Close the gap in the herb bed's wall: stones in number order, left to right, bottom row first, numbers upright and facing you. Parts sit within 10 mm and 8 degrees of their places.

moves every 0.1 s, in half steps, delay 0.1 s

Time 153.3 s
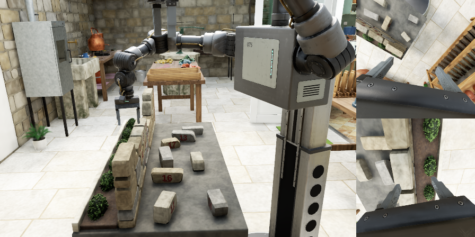C518 R437616583500600500401500483079e475524626 L489510461500600500535500406110e552455466

R502496498
R507484490
R517470481e500474494
R542474456500504500500e499470488
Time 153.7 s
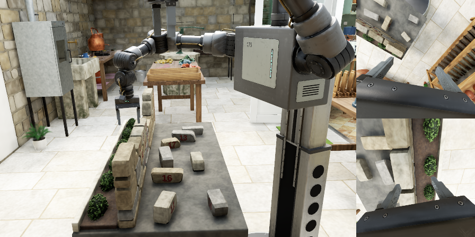C518 R438615583500600500401500483079e475524626 L488510462500600500535500406110e552455466

R570490429500508500500e493484474
R587508410500512500500e488504459
R589518402500514500500e485514445
R589528400500516498500e484514429
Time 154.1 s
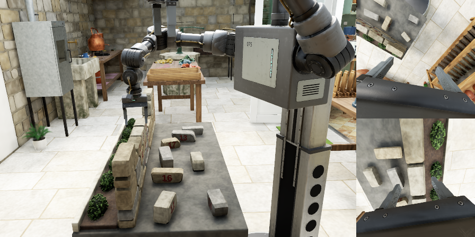C518 R450612571499600500401499488079e474520621 L489510462500600500535500406110e552455466

R589530400500518498500e484506413 Le500502502
R583532400500518500500e487514401
R578534394498520500500e491526393
R568540385498520500500
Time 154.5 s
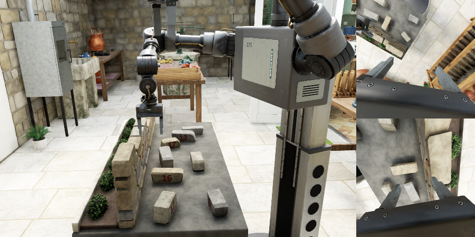C518 R468618550500600500400500500079e471522604 L488510462500600500535500406110e552455467

R556538381500520500500
R540542378500518498500
R527542373500518500500
R515546373500516500500
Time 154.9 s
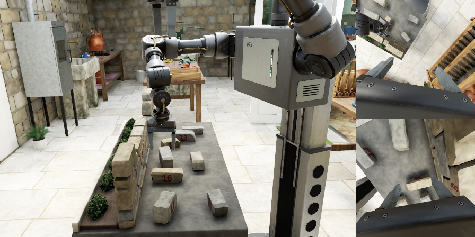C518 R480626526500600500401500514079e472531580 L488510462500600500535500406110e552455466

R504550376498516500500
R500560388498514500500
R497572400498512502500
R496576430
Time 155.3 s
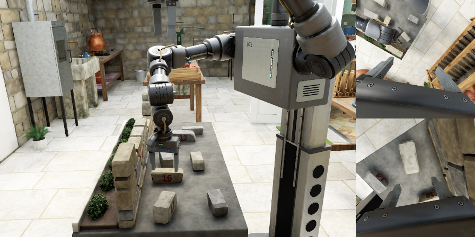C518 R482637501501600500403501525079e480541555 L488510462500600500535500406110e552455466

R496574460
R495556484
R496534496
R498514502
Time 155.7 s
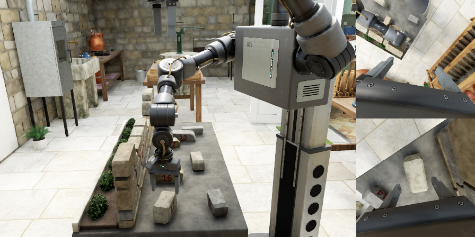C518 R482650490500600500404500528079e490552543 L488510461500600500535500406110e552455466

R498504502500500500500
hold
R500500500
hold
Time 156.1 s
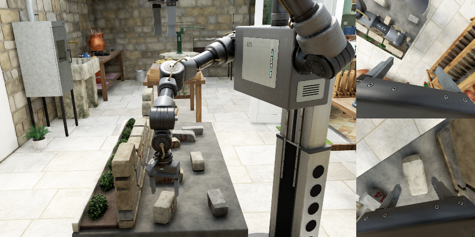C518 R481653490500600500404500528079e491553542 L488510462500600500535500406110e552455466

R498510502
R496530502
R498546502
R498552500
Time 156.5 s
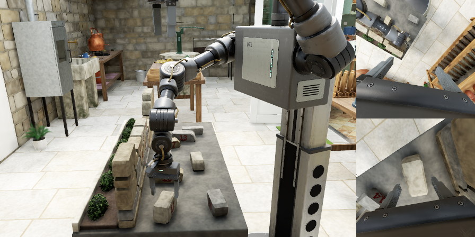C518 R481656490500600500404500528079e492555542 L488510462500600500535500406110e552455466

R500552500
R500550500
R500540500500500502465
R500524500
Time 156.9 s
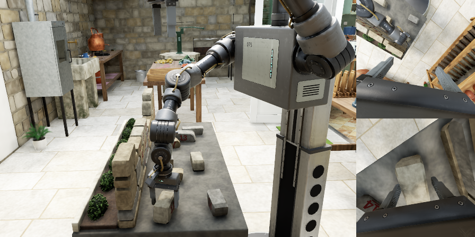C518 R481666491500600500404500528079e497563539 L488510462500600500535500406110e552455466

R500510500
hold
hold
hold
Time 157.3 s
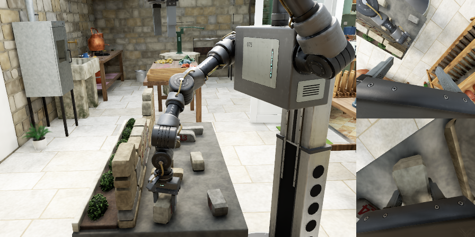C518 R481670491500600500404500528056e500565537 L488510462500600500535500406110e552455466

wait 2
R498478504
R499454512
R496426536
R497408566498498500500
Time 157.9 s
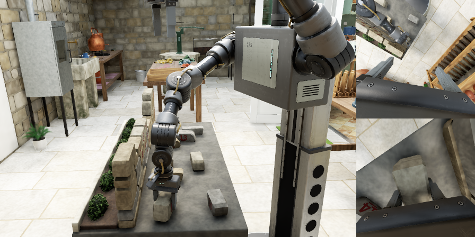C518 R481667492500600500404499528056e496562540 L488510461500600500535500406110e552455466

R495412598498496500500
R496426618
R497446632500496498500
R495454634500494498500
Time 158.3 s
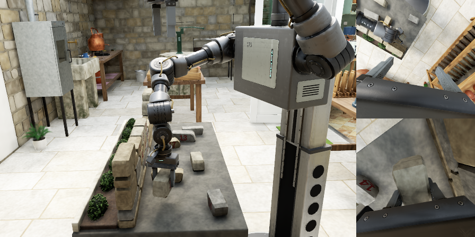C518 R480651509499600500403499526056e479550562 L488510462500600500535500406110e552455466

R495458636500494500500
R497460638500494500500
R497462638500492500500
R497462638500492500500
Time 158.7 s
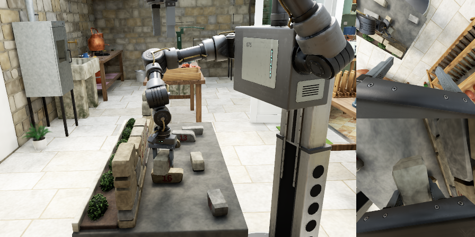C518 R479644537499600499402500522056e471544589 L488510461500600500535500406110e552455466

R497462636500494500500e509466635
R497462636500494500500e521466637
R497462634498492500500e533462638
R497462636498492500500e547466641
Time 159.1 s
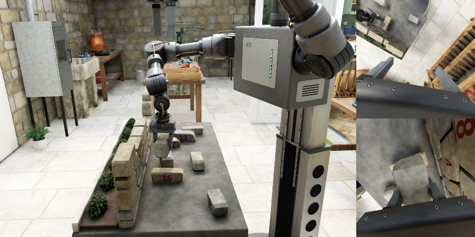C518 R478638565499600499401500517056e473537617 L488510462500600500535500406110e552455466

R497462638500494500500e557466635
R497460638500494500500e571470632
R497462634500494500500e578476624
R497462634500494500500e590482619
